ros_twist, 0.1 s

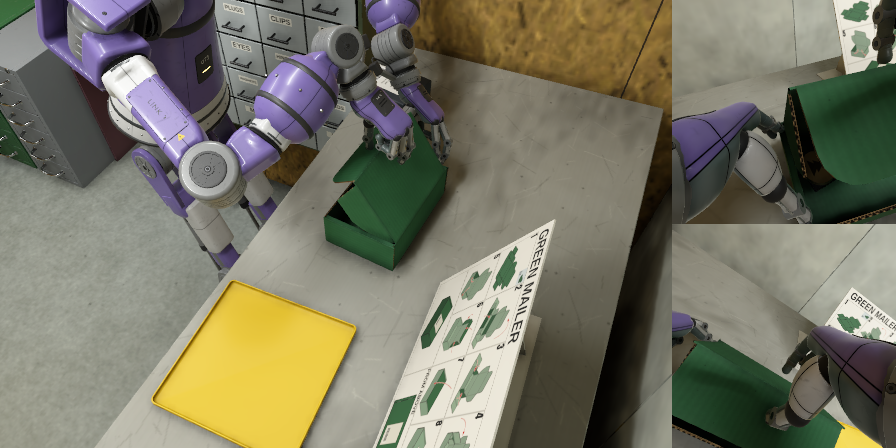R 471 -12 193, -7 1 -100, 100 -6 -7, 35, tips 14 10 124, 15 77 125, 6 44 74, -10 40 66. L 473 120 85, -2 -42 -91, -100 -3 3, 96, tips 16 12 123, 24 -107 124, 6 -107 126, -10 -40 66. Base. Camera 799 -704 914, -35 53 -77, 87 50 -5

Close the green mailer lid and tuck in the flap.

right_twist: {linear: {x: -0.042, y: 0.007, z: -0.032}, angular: {x: -0.07, y: -0.69, z: 0.01}}
right_gripper: {position: 0.021}
right_thumb: {thumb_x: -0.005, thumb_y: 0.018, thumb_z: 0.000}
right_index: {index_x: 0.000, index_y: 0.000, index_z: 0.000}
right_middle: {middle_x: 0.000, middle_y: 0.000, middle_z: 0.000}
right_ring: {ring_x: 0.000, ring_y: 0.000, ring_z: 0.000}
left_twist: {linear: {x: 0.000, y: 0.000, z: 0.000}, angular: {x: 0.00, y: 0.00, z: 0.00}}
left_gripper: {position: 0.089}
left_thumb: {thumb_x: 0.000, thumb_y: 0.000, thumb_z: 0.000}
left_index: {index_x: 0.000, index_y: 0.000, index_z: 0.000}
left_middle: {middle_x: 0.000, middle_y: 0.000, middle_z: 0.000}
left_ring: {ring_x: 0.000, ring_y: 0.000, ring_z: 0.000}
cmd_vel: {linear: {x: 0.000, y: 0.000}, angular: {z: 0.00}}
